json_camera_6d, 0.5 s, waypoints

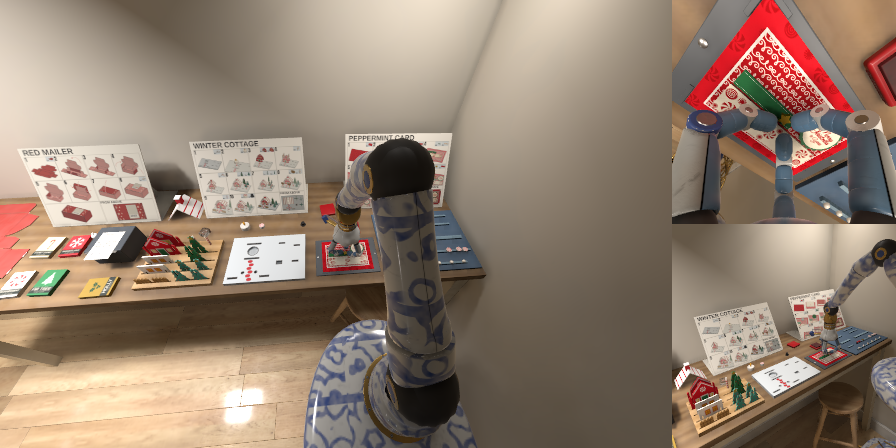R 34 100 841, -1 65 76, 93 -28 25, 16, tips 0 -16 132, 14 8 132, -14 8 132. Base. Head -5 49. Camera 726, 0 -65 -76
{"arm": {"position": [0.034, 0.100, 0.841], "rotation": [-0.377, -0.707, 0.599, 0.926, -0.283, 0.249], "gripper": 0.016, "thumb": [0.000, -0.016, 0.132], "index": [0.014, 0.008, 0.132], "middle": [-0.014, 0.008, 0.132]}, "base": [0.000, 0.000, 0.000], "head": [-0.086, 0.858]}

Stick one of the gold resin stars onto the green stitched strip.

{"arm": {"position": [0.033, 0.097, 0.837], "rotation": [-0.375, -0.707, 0.600, 0.927, -0.281, 0.248], "gripper": 0.019, "thumb": [0.000, -0.017, 0.132], "index": [0.015, 0.009, 0.132], "middle": [-0.015, 0.009, 0.132]}, "base": [0.000, 0.000, 0.000], "head": [-0.086, 0.858]}
